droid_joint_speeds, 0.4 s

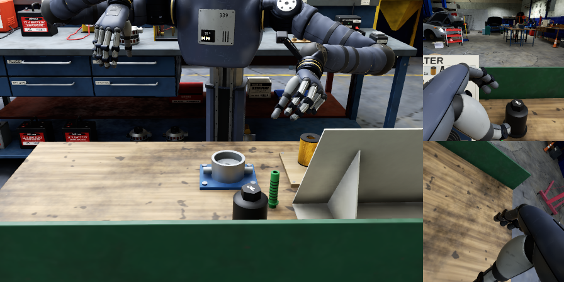R joints 91 54 -66 127 -110 97 -113, 472 -190 290, 0 0 -100, 100 0 0, 96, tips 15 -12 123, 21 106 124, 4 106 125, -13 107 122, -28 104 102. L joints 45 63 -46 117 20 -47 99, 625 255 229, 58 -47 -66, -80 -46 -38, 60, tips 15 -9 124, 24 -84 126, 6 -84 126, -10 -40 66, -22 -39 60. Torso joints 724. Camera 1455 265 551, -88 -18 -43, -21 98 1

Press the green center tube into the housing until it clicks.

[0.00, 0.00, 0.00, 0.01, 0.00, 0.01, 0.01, 0.00, 0.000, 0.000, 0.000, 0.000, 0.000, 0.000, 0.000, 0.000, 0.000, 0.000, 0.000, 0.000, 0.000, 0.000, 0.000, 0.45, -0.10, -0.37, -0.44, 0.80, 0.22, -1.16, 0.37, 0.000, 0.000, 0.000, 0.000, 0.000, 0.000, 0.000, 0.000, 0.000, 0.000, 0.000, 0.000, 0.000, 0.000, 0.000, 0.000]
